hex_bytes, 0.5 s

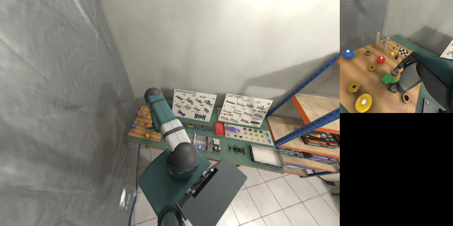R -176 986 552, -38 92 1, 4 0 100, 27, tips 15 17 125, 15 76 126, 6 43 74. Base. Camera 1053, 0 81 59, 100 0 0

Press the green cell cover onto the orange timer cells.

7A87FD8E482279B7A4B997FF80F8007FF7EB807800800800800800800
